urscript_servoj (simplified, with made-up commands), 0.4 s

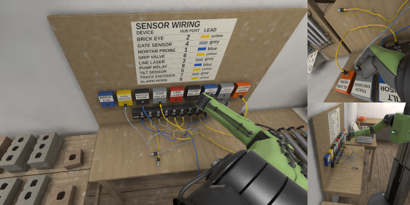R joints -4 55 84 -83 -85, 340 -694 1063, -3 -100 4, 0 -4 -100, 0, tips 7 37 122, 16 59 125, 7 45 62, -10 43 55. Torso joints 868. Base. Head -34 46. Camera 117 -46 1625, 58 -39 -72, -56 -83 0
servoj([-0.0782, 0.9624, 1.4718, -1.4488, -1.4856])
rq_move(254)
set_thumb([0.007, 0.037, 0.122])
set_index([0.016, 0.059, 0.125])
set_middle([0.007, 0.045, 0.062])
set_ring([-0.010, 0.043, 0.055])
set_torso([0.868])
set_base([0.000, 0.000, 0.0000])
set_head([-0.5989, 0.8001])

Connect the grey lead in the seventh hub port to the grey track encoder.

servoj([-0.0753, 0.9607, 1.4653, -1.4444, -1.5498])
rq_move(255)
set_thumb([0.020, 0.068, 0.107])
set_index([0.023, 0.027, 0.107])
set_middle([0.007, 0.045, 0.063])
set_ring([-0.010, 0.043, 0.056])
set_base([0.000, 0.000, -0.0001])
